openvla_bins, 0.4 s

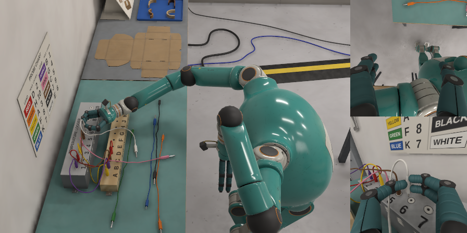R -393 38 1869, -82 39 -41, -57 -57 60, 3, tips 0 -11 130, 12 8 131, -12 9 131. L 158 174 1418, 0 72 69, 4 -69 72, 126, tips 0 75 145, 12 -74 147, -12 -74 147. Base. Camera 1449, 0 -73 -69

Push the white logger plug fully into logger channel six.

126 129 134 128 123 133 0 128 128 128 128 128 128 128 128 128 128 128 128 128 128 128 255 128 128 128 128 128 128 128 128 128 128 128 128
